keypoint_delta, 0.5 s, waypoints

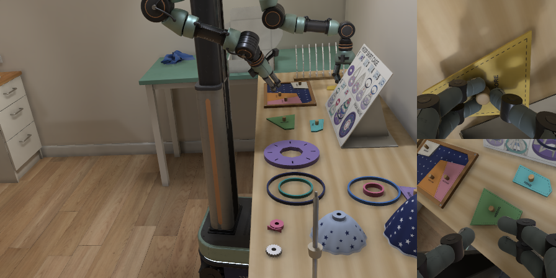R 188 486 1465, 38 76 52, 48 31 -82, 23, tips 0 -21 146, 12 19 147, -12 19 147. L 557 616 1774, -1 100 -6, 82 -3 -57, 5, tips 0 11 145, 12 -10 147, -12 -12 147. Base. Camera 1469, -4 43 90, 100 10 0

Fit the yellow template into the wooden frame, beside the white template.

R499500501498498503503501496t500500500i500501500m500501500 L430446569481501510515499521t500496498i500502498m500503499 B500500500
